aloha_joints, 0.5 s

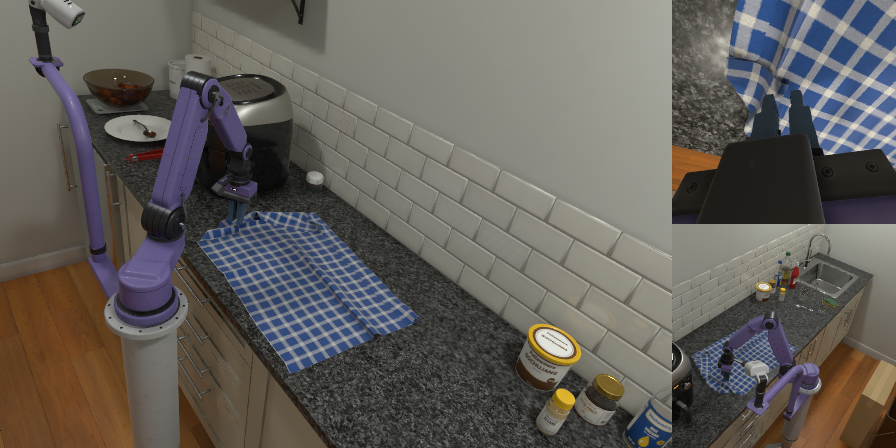R joints -50 22 20 124 0 36 -5, 352 250 56, 0 0 -100, 55 -84 0, 15. Camera -245 -765 809, 60 60 -53, 77 -62 16
[-0.881, 0.381, 0.352, 2.163, 0.005, 0.630, -0.086, 0.16]

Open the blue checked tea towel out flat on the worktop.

[-0.847, 0.354, 0.346, 2.156, 0.005, 0.644, -0.237, 0.16]
